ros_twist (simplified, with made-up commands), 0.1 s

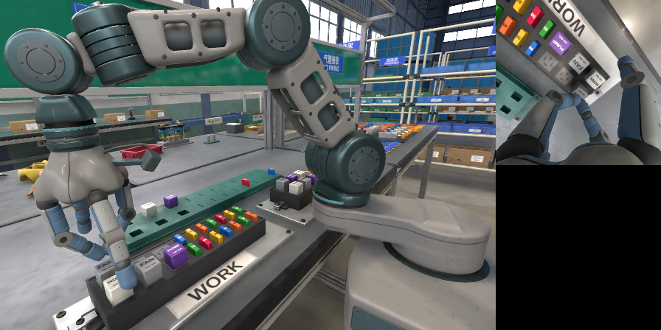R 451 412 108, 0 0 -100, 5 100 0, 0, tips 0 -7 157, 98 0 156, 0 6 157, -97 0 156. Base. Camera 69 504 326, 62 -73 -29, -77 -64 -4

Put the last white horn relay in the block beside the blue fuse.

twist: {linear: {x: 0.004, y: -0.002, z: 0.041}, angular: {x: 0.00, y: 0.00, z: 0.00}}
gripper: {position: 0.000}
thumb: {thumb_x: 0.000, thumb_y: -0.054, thumb_z: 0.027}
index: {index_x: 0.036, index_y: 0.000, index_z: -0.015}
middle: {middle_x: 0.000, middle_y: 0.068, middle_z: 0.039}
ring: {ring_x: -0.030, ring_y: 0.000, ring_z: -0.015}
cmd_vel: {linear: {x: 0.000, y: 0.000}, angular: {z: 0.00}}
